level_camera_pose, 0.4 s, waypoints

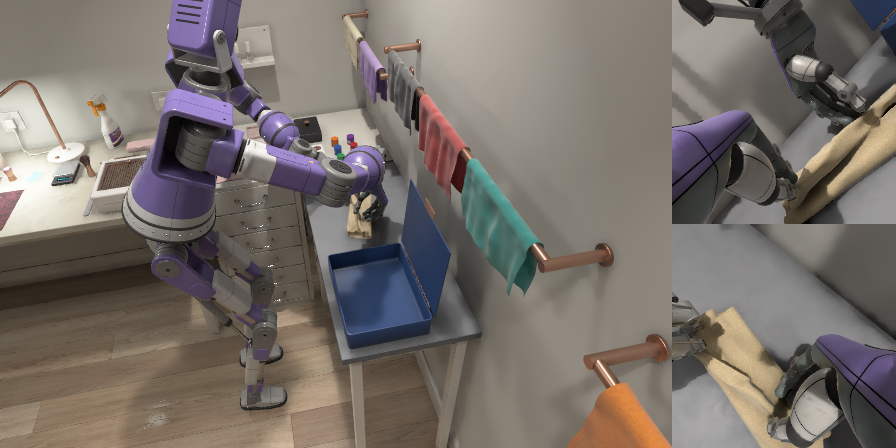R 22 990 1199, -58 81 -10, 77 59 24, 23, tips 15 28 124, 21 66 125, 4 66 125, -13 66 122. L -7 982 1314, 37 93 6, -92 35 16, 0, tips 14 -40 125, 21 -52 126, 4 -49 125, -13 -47 122. Base. Camera 1757, -4 65 76, 100 6 0
R505748550442581490577559524023t500500500i500500500m500500500r500500500 L498746579537593506408535516000t500500500i500500500m500500500r500500500 B500500500

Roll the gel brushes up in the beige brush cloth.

R506747558437577489573563525023 Lt501491497i499507498m500501499
